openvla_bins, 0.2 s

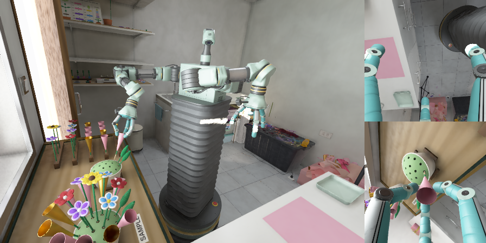R -306 66 856, -24 95 -19, 80 30 53, 30, tips 0 -22 146, 21 12 146, -19 11 146. L 302 23 756, -8 93 36, -79 -28 55, 142, tips 0 82 147, 71 -41 147, -71 -41 147. Base. Camera 591, 8 -93 -36

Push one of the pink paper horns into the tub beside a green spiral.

127 133 127 128 128 128 44 128 128 128 128 128 128 128 128 128 128 128 128 128 128 128 255 128 128 128 128 128 128 128 128 128 128 128 128
